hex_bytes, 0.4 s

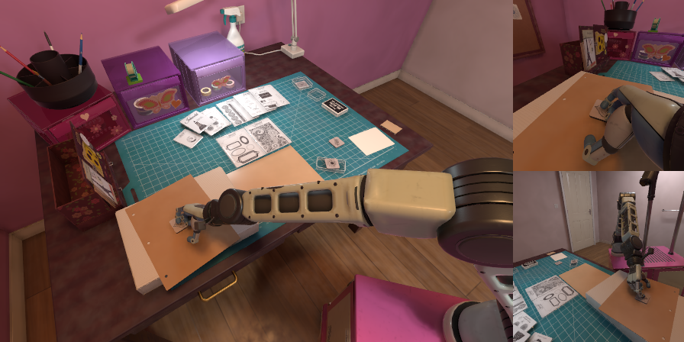R -200 639 305, -48 79 -37, -61 -1 79, 34, tips 13 7 93, 12 72 94, 5 37 62, -8 34 56, -18 33 50. Camera 1454, 0 78 63, 100 0 0

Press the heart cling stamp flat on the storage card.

8947CB59A7F48707F37D37FF7E082C81884D82D800800800800800800800800800
